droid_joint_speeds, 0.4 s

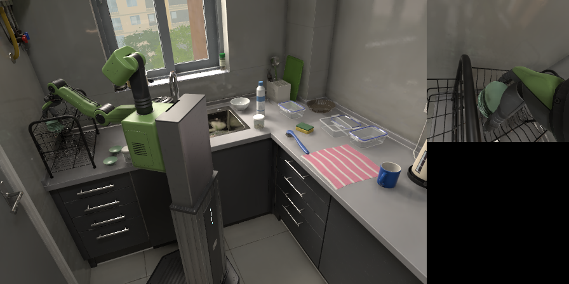R joints 77 0 46 -88 2, 760 -148 1114, -2 3 -100, 100 -2 -2, 96, tips 15 -8 124, 24 102 125, 6 103 126, -10 40 66. Torso joints 679. Base. Camera -552 797 1710, 34 -79 -51, -94 -34 -8

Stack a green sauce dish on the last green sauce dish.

[0.26, 0.00, -0.21, -0.07, 0.00, 0.00, 0.000, 0.000, 0.000, 0.000, 0.000, 0.000, 0.000, 0.000, 0.000, 0.000, 0.000, 0.000, 0.000, 0.000, 0.000, 0.000]
